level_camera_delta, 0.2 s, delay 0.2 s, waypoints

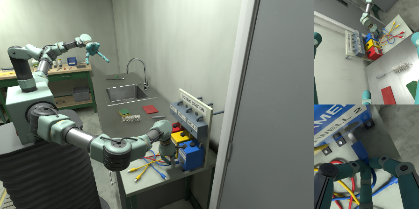R 60 683 719, 19 98 7, -62 18 -77, 2, tips 0 -10 144, 14 5 145, -2 -1 145. L -402 188 1200, 57 38 -73, -81 43 -40, 142, tips 0 82 147, 71 -41 147, -71 -41 147. Base. Camera 1580, -1 42 91, 100 2 0

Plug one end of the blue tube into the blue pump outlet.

R503500504500500499505t500513492i479490487m521489483 L500500500500500500500 B500500500
